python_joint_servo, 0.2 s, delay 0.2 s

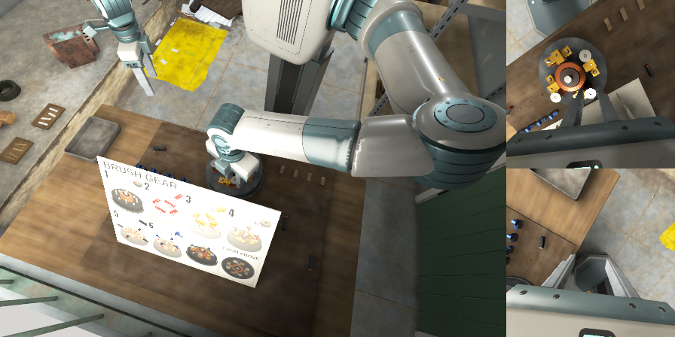R joints 101 59 -101 135 -87 85 -55, 435 -272 153, 0 0 -100, -76 -65 0, 72. L joints 106 34 -115 116 -85 70 74, 532 150 113, 0 0 -100, 7 100 0, 31. Torso joints 724. Base. Camera 729 333 746, -37 -23 -90, -58 81 3
right.servo_j([1.769, 1.022, -1.768, 2.358, -1.518, 1.480, -0.961])
right.gripper.move(0.072)
left.servo_j([1.843, 0.595, -2.010, 2.025, -1.486, 1.217, 1.300])
left.gripper.move(0.031)
torso.move(0.724)
base.move(0.000, 0.000, 0.000)

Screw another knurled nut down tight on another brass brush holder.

right.servo_j([1.772, 1.023, -1.766, 2.357, -1.515, 1.481, -0.961])
left.servo_j([1.845, 0.598, -2.008, 2.030, -1.487, 1.219, 1.004])
left.gripper.move(0.000)
torso.move(0.723)
